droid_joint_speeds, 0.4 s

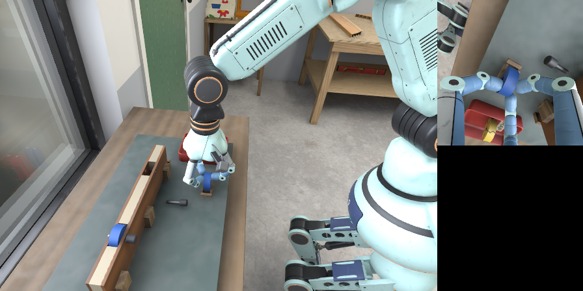R joints -24 21 98 -6 51 17, 441 198 51, 0 0 -100, 98 18 0, 18, tips 0 -20 131, 13 8 130, -13 8 130. Torso joints 145. Base. Camera 298 625 508, 20 -76 -62, -96 -28 4

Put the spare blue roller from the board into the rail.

[-0.02, -0.10, -0.19, 0.02, 0.29, -0.01, 1.00, 0.000, 0.007, 0.001, 0.001, -0.002, 0.005, 0.001, -0.003, 0.003, 0.000, 0.000, 0.000, 0.000]
